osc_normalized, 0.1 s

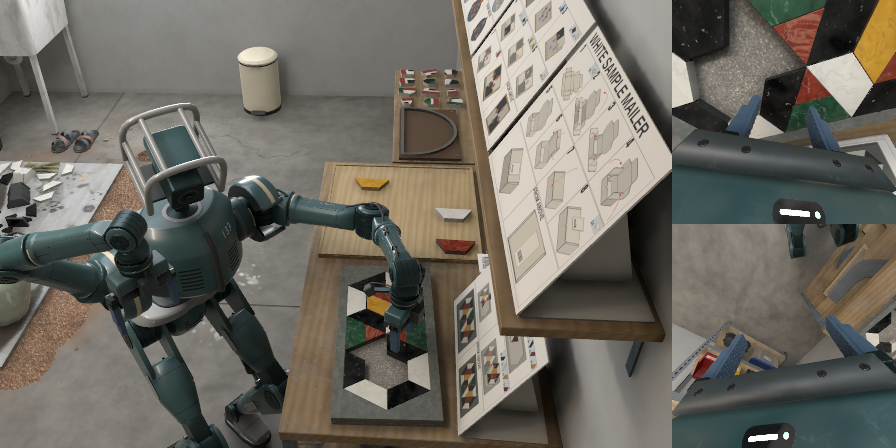R 320 -266 1161, 0 0 -100, 0 100 0, 110. L 570 230 898, 0 0 -100, -23 97 0, 63. Base. Camera 1299 -648 2130, -58 53 -61, 69 72 -3

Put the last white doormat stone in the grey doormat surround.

[0.000, 0.000, 0.000, 0.000, 0.000, 0.000, -1.00, -0.085, 0.081, 0.025, 0.001, -0.001, 0.012, -0.15, 0.000, 0.000, 0.000]
